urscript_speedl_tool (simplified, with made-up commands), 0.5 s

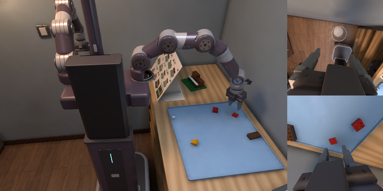R 505 796 900, 21 97 12, -63 3 78, 44. L -452 689 1332, 0 100 0, 100 0 3, 94. Base. Camera 886, -2 62 79, 100 4 0

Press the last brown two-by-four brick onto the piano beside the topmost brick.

right: speedl(in_tool([0.078, -0.221, 0.024, 0.09, -0.09, 0.58]), a=5)
right: rq_move(134)
left: speedl(in_tool([-0.001, 0.000, 0.000, 0.00, 0.00, 0.00]), a=5)
left: rq_move(0)
set_base([0.000, 0.000, 0.000])
